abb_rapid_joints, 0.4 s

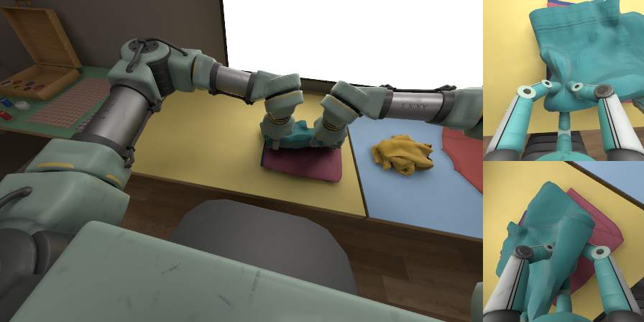R joints 99 32 -105 112 -144 101 47, 546 -164 113, 41 -17 -90, -91 -12 -39, 7, tips 0 -13 144, 10 6 143, -7 6 143. L joints 96 16 -97 108 -138 96 9, 516 -4 119, 37 -6 -93, 50 -83 26, 8, tips 0 12 143, 9 -6 143, -13 -5 143. Torso joints 317. Base. Camera 98 17 542, 56 14 -81, 24 -97 0
T_ROB_R: MoveAbsJ [99.2,31.7,-105.2,112.2,-144.0,101.3,46.9], vmax, fine, tool0;
T_ROB_R: g_MoveTo 6.7;
T_ROB_R: Set_thumb [0.0,-13.0,144.3];
T_ROB_R: Set_index [10.4,5.7,143.4];
T_ROB_R: Set_middle [-6.8,6.2,142.7];
T_ROB_L: MoveAbsJ [95.5,15.9,-97.2,107.6,-138.3,96.3,8.7], vmax, fine, tool0;
T_ROB_L: g_MoveTo 8.4;
T_ROB_L: Set_thumb [0.0,12.2,143.3];
T_ROB_L: Set_index [8.8,-6.5,143.1];
T_ROB_L: Set_middle [-12.6,-4.8,143.5];
Set_torso [317.3];
Set_base [0.0,0.0,0.0];

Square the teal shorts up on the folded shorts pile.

T_ROB_R: MoveAbsJ [98.6,34.5,-105.4,114.5,-144.7,100.4,47.1], vmax, fine, tool0;
T_ROB_R: g_MoveTo 14.8;
T_ROB_R: Set_thumb [0.0,9.0,130.4];
T_ROB_R: Set_index [-15.7,-9.1,122.5];
T_ROB_R: Set_middle [16.2,-9.6,123.0];
T_ROB_L: MoveAbsJ [94.8,13.6,-97.6,107.0,-139.3,96.6,10.3], vmax, fine, tool0;
T_ROB_L: g_MoveTo 11.8;
T_ROB_L: Set_thumb [0.0,-7.3,131.0];
T_ROB_L: Set_index [-15.7,8.7,123.5];
T_ROB_L: Set_middle [14.3,8.0,123.7];
Set_base [0.0,-0.1,0.0];
